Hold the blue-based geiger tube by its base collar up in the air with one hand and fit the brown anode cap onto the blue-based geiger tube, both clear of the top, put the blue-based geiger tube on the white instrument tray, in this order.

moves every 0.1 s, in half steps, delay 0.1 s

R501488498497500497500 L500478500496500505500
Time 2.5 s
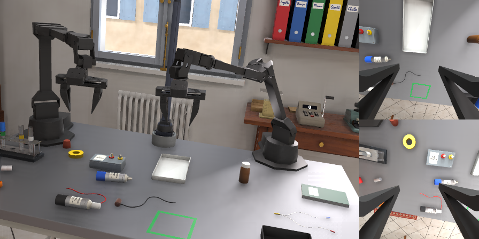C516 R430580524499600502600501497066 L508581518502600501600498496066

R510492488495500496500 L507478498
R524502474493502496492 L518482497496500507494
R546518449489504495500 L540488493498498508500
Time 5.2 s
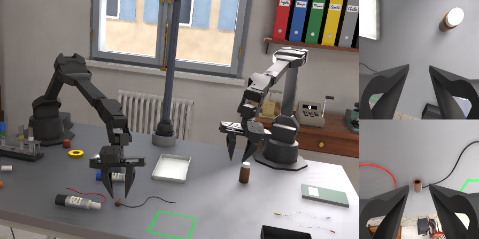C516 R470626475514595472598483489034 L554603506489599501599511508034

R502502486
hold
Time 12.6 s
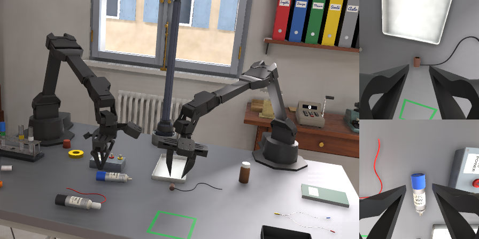C516 R452618510502600504510496599044 L509620505488599500599512504034

R501544498490498497500 L474526495498512506500
R502550501 L482536499499510504500
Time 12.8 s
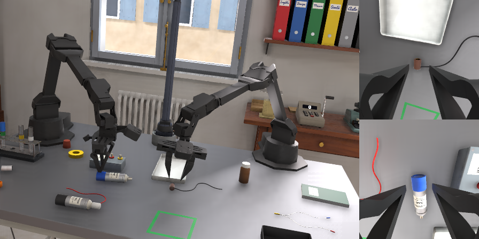C516 R451622509502600502510498600044 L508623504488599501599512502034

R503542503 L487532502
R506530502 L489522503
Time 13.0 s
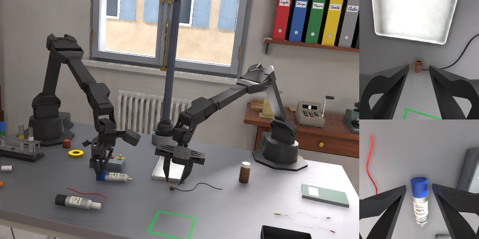C516 R451627510503600501509499600044 L507626504488599501599512500034

L493512504
R506504500
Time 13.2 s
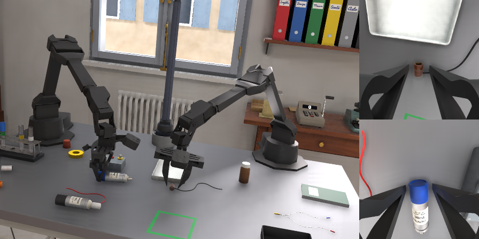C516 R451629510503600501509499600044 L507629505487599501599513500034

hold
hold
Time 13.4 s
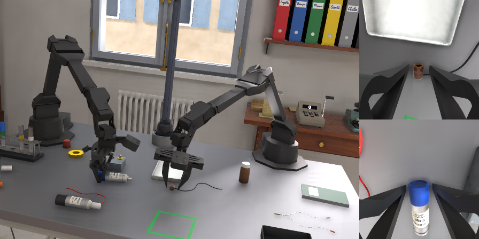C516 R451629510503600501509499600044 L507629505487599501599513500034

L490486497496502505500
R506492500496500499460 L489482495496502507466
R506492500496500499460 L488482492
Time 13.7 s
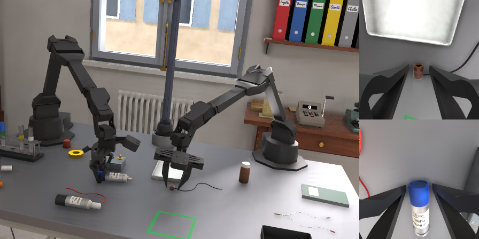C516 R451629510503600500509499600044 L507629505487599501599513499034

R506492502496500499460
hold
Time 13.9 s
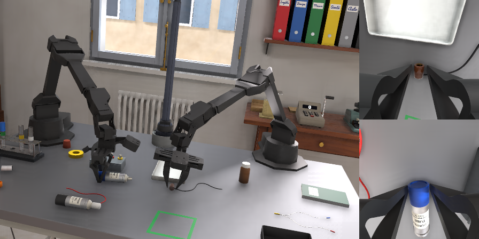C516 R451629510502600500509500600028 L506629504486599501599514499016

hold
hold
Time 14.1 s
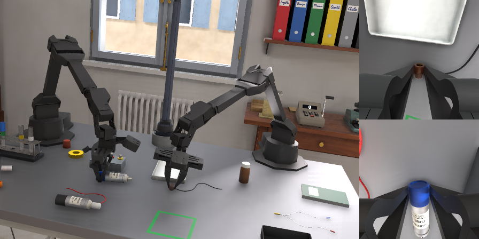C516 R451630510502600500509500600027 L506629504486599501599514499015

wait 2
R507470496497500497500 L490456493494500505500
R510446493495500494500 L485428494492498506500
R518410497496504491500 L488398497486488506500
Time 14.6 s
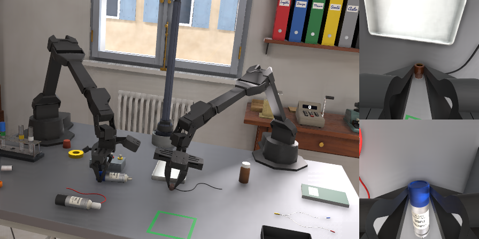C516 R451629510502600500509500600027 L507629504487599501599513499015

R530376503498510485500 L489372503479478508500
R543366519502518478500 L489364509472470511500
